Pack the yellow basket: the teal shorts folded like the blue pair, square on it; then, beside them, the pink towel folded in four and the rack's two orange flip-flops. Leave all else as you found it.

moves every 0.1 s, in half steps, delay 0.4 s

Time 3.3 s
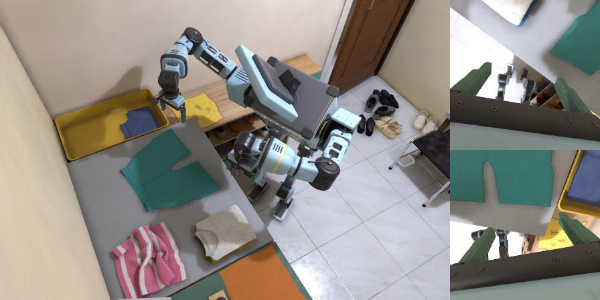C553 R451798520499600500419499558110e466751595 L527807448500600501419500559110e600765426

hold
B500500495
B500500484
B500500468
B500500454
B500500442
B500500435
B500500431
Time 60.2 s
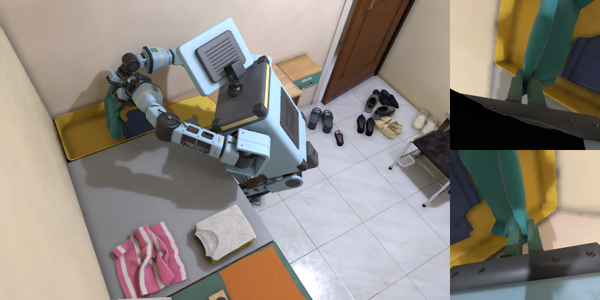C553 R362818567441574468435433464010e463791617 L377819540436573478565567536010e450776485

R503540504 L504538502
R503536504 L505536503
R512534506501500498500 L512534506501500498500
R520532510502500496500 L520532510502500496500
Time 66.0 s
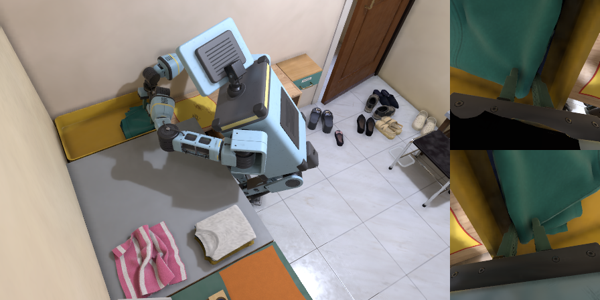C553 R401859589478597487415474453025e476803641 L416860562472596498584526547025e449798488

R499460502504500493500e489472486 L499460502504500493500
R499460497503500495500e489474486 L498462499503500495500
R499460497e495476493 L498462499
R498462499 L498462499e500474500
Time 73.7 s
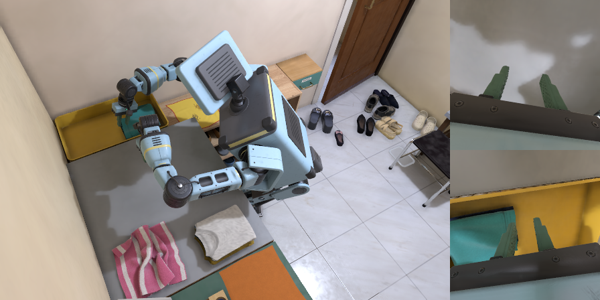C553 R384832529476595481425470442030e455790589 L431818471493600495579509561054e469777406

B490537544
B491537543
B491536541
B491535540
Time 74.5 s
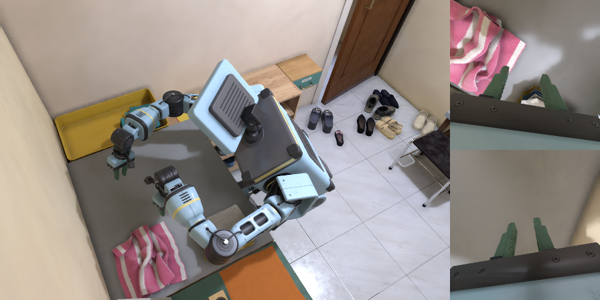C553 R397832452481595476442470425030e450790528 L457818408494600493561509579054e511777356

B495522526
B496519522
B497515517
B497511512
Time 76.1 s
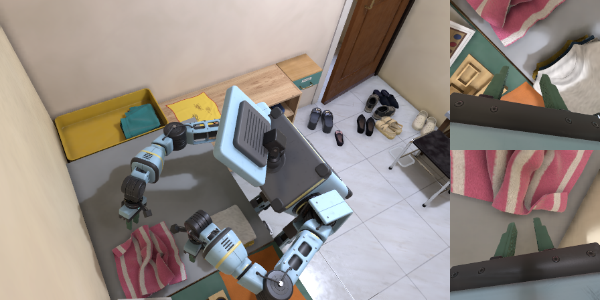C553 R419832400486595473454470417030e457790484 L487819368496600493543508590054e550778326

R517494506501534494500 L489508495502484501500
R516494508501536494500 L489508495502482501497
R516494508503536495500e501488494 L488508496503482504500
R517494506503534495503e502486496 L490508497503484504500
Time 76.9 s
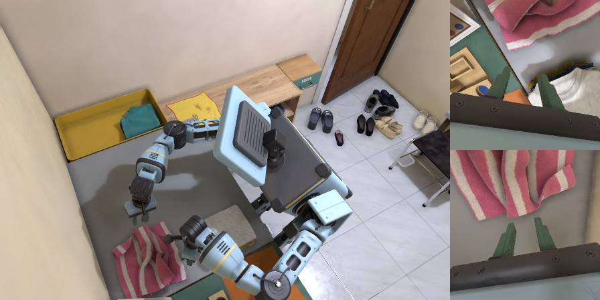C553 R426830403483597484415477452033e457788484 L482822366494600495517506598048e549780326

R518500505501534494500 L490510497503484504500
R519506503500534496500 L493510496501486503500
R518508500497534496500 L495510497500486500500
R518508500497536496503 L493510496500484500500e499496502
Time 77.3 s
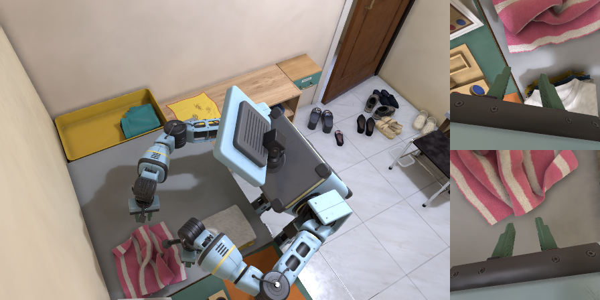C553 R430828405484598489405482476036e457787484 L480824365493600495505505600048e548781327

R518510500497536496500 L493510496502484501500
R521510499497534496500 L495508497502486501500
R521508499496534495500e499500502 L495510497502486501500
R518508500496536494500 L492510498502484501500
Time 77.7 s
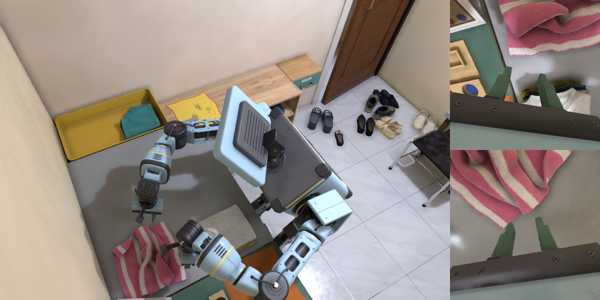C553 R434829405485599493401485501036e457787483 L478826364492600496493504600045e548782327

R518508500498536495500 L492510498500484500500
R518508500497534496500 L495510497500486500497
R518508500497534496500 L495510497502486501500
R520508501497536496500 L493510496502484501500
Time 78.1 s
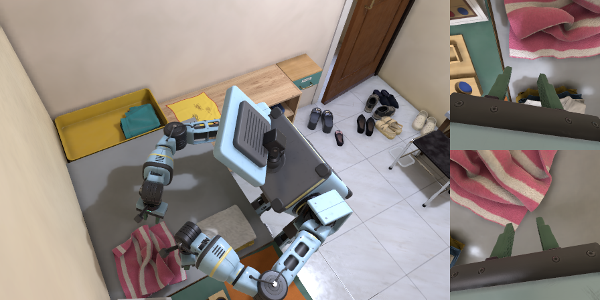C553 R438830405486599494404488525039e457788483 L477828364492600496483503598045e547783327

R521510499497536496500 L492510498502484501500
R518510500497534496503 L494510499502486501500
R518508500496534495500 L495510497501486503500
R521506499496536495500 L493510496499484502500
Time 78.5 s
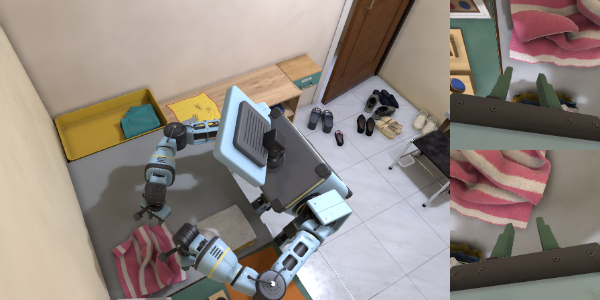C553 R442832405489599495415493553039e457790483 L475830363493600496470502595042e546784328

R521508499498534495500e501504498 L493510496500484500500
R518508500498532495500 L494510499502486501500
R509506500499520497500 L496506498502492501500
R503502499
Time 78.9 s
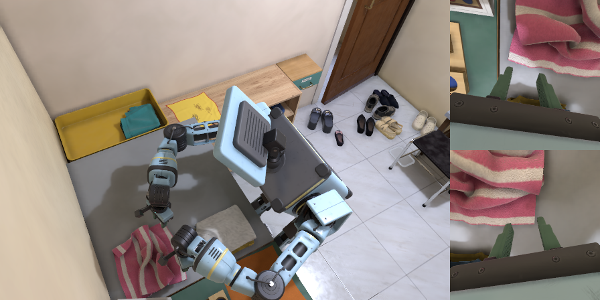C553 R446834405490599496432497574042e457792483 L474833362492600496459501591042e546785328

hold
hold
R499516497501500498500 L499518497502508496500
R498534495503498495500 L499538493504516493500
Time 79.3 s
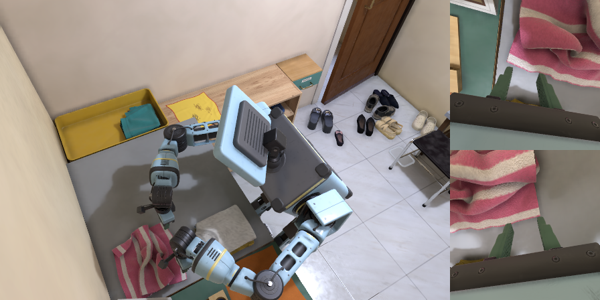C553 R450836405493600496450500587042e457793483 L472835362492600496450500587042e545786329

R496542494505498491500 L499548493503518490500
R496538494505498491500 L499544493502516492500
R499528497503498495500 L499532497503510495500
R501518498 L500520500
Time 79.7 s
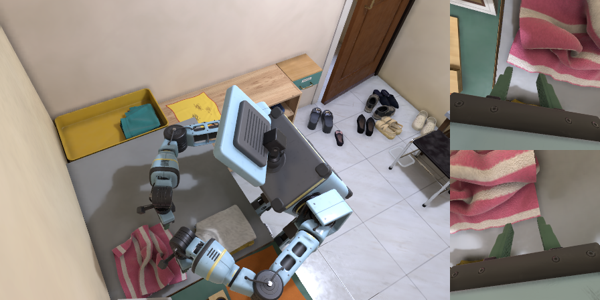C553 R450837405493600496450500587042e457794483 L472836362493600496453500588042e545787329

R500512500 L500512500
R500510500 L500512500
R500510500501500498500 L500514500e497498501
R500512500e500498500 L500514500501500498500
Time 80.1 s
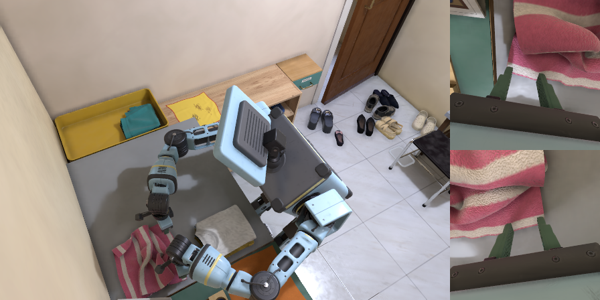C553 R449845404499600499449500586042e458798480 L472845360499600499463500593042e543792330

R500512500 L500510500
R497508501 L500510500
R499508502 L500508500
hold
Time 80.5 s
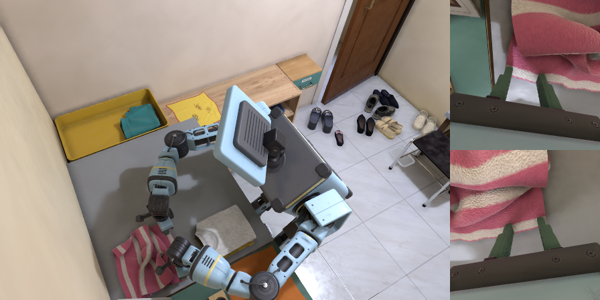C553 R449847404499600499449500586042e458799480 L472848360499600499463500593042e543793330

hold
R500506500503500499495 L500504500501500498495
R501506498503500499490 L499504502501500498490
hold
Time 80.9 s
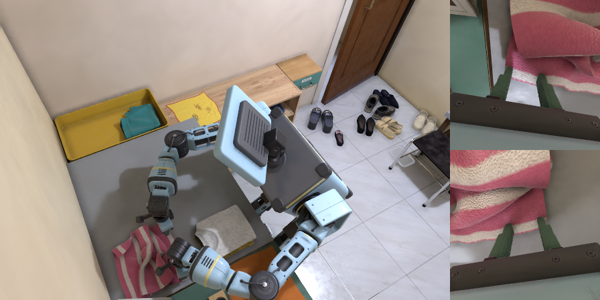C553 R449849403500600499449500586042e458799480 L472849360499600500463500593042e543793330

R500506500500500500497 L499504502500500500497
R501506498
R501506498500500500495 L499504502500500500495
R501506498 L498504504
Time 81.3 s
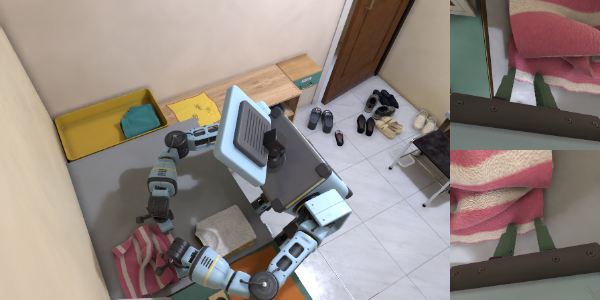C553 R450849403500600500449500586032e459799479 L472849361500600500463500593032e543793330

R501506498500500500496 L499504502500500500496
L499504502
R501506498500500500495 L499504502500500500495
R502506496
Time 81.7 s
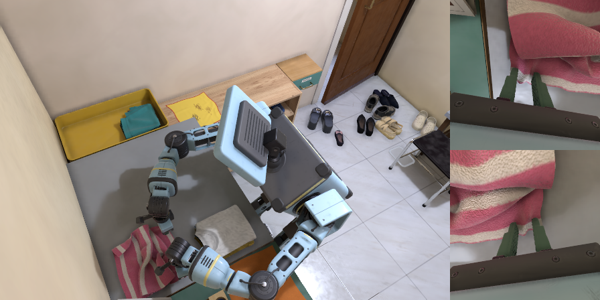C553 R450849403500600500449500586025e459799479 L472849361500600500463500593025e543793330

R502506496501500498495 L499504502498500499496
L498504504
R501506498502500501496 L499504502501500498496
L501504503
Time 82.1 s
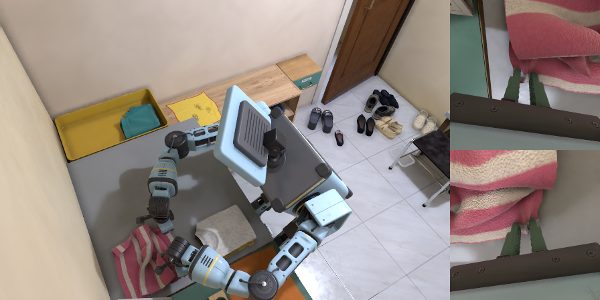C553 R450849402500600499449500586016e459799479 L471849362499600500463500593016e543793330

R502506496500500500497 L501504503500500500497
L498504504
R501506498
R501506498 L499504502
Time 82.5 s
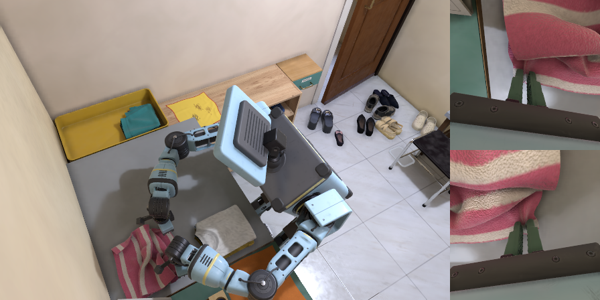C553 R450849402500600500449500586009e459799478 L471849362500600500463500593009e542793331

R502506496 L499504502
R502506496500500500490 L499504502501502498490
hold
R500506500 L499504502500500500500
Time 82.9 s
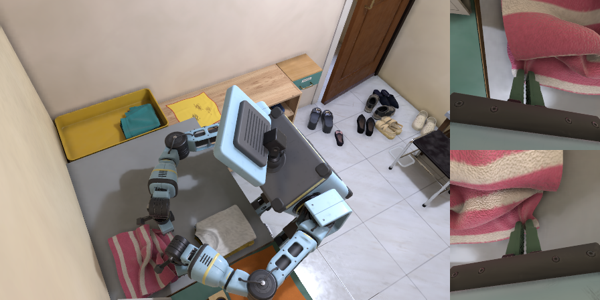C553 R450848402500600500449500586005e459799478 L471849363500600500463500593006e542793331

hold
hold
R498484499499502502500 L499480502501496503500
R497462501495502504500 L499456502499492506500
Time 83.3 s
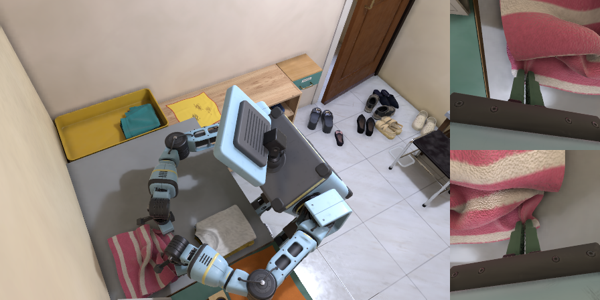C553 R451848401500600500449500586004e459799477 L471849363500600500463500593005e542793331

R497446501495502506500 L499444502498488508500
R497446501495502506500 L501444503498488508500
R496448500495504504500 L499446502498490508500
R496448500495504504500 L497444501498490508500
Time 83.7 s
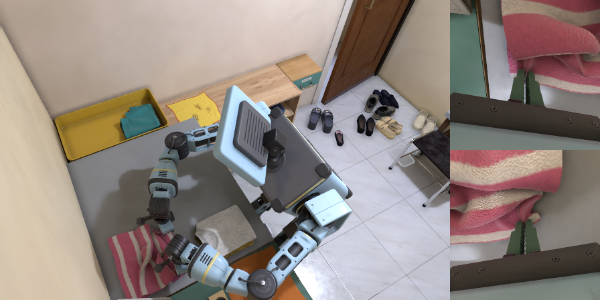C553 R450846401499600499450500586004e459798477 L471846363499600500461500592005e542793331

R496438500492502507500e496464512 L496438503499494511500e507464499
R495430502488498510500 L494430504498498513500
R494426504488498510500 L495426504497498514500
R491428504488498510500 L495428504498500517500
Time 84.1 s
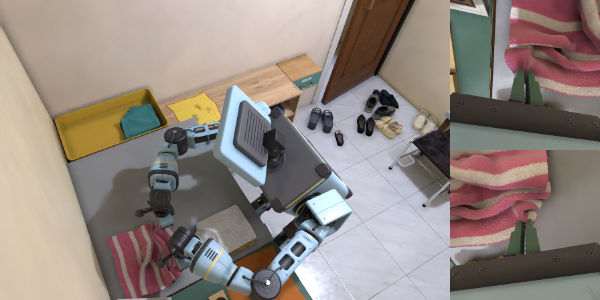C553 R450834401495600495452502587004e458793479 L471834363492600498454499589004e543787330

R490426502488498510500 L494426504498500517500
R493426501488498510500 L494426504499500515500
R492426503488498510500e503464517 L494426504497500514500e510464503
R492428503486498511500e502464519 L494426504496500516500e513464502
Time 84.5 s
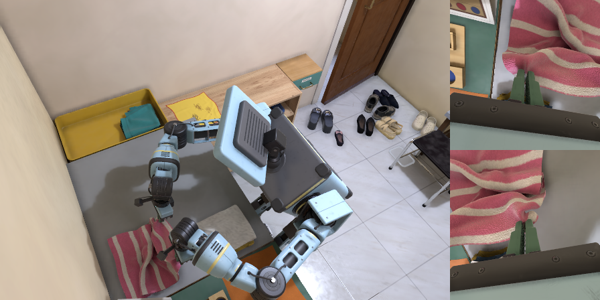C553 R448819402487598487451505587004e458786482 L470819364482598496452495588004e545780329

R494430504488498510500e503468515 L494428504498500517500e506466505
R494432504488498510500e504470511 L494432504497502514500e509470505
R493432501488498510500 L493434501497502514500e505470507
R494432504490498511500 L494434504497502514500e505472507
